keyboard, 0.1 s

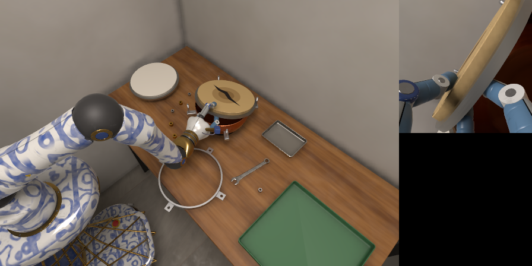R -1 716 579, 51 12 85, -7 99 -9, 4, tips 0 -18 147, 6 2 145, -4 2 146. Base. Camera 1642, -6 83 55, 100 7 0

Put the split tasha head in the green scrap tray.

> d1 r5 w1 i2 l1 x2
